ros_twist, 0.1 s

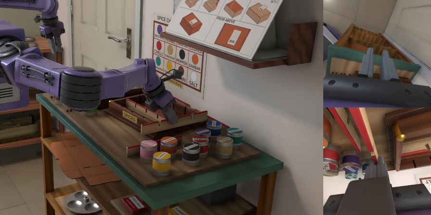R 519 -384 932, 55 -3 -84, 5 100 0, 5. L 479 395 1004, 19 7 -98, 98 8 20, 18. Base. Camera -349 -1414 1466, 59 73 -35, 79 -61 5

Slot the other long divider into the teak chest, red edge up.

right_twist: {linear: {x: 0.067, y: 0.155, z: 0.036}, angular: {x: 0.01, y: 0.00, z: -1.09}}
right_gripper: {position: 0.000}
left_twist: {linear: {x: 0.000, y: 0.000, z: 0.000}, angular: {x: 0.00, y: 0.00, z: 0.00}}
left_gripper: {position: 0.018}
cmd_vel: {linear: {x: 0.000, y: 0.000}, angular: {z: 0.00}}
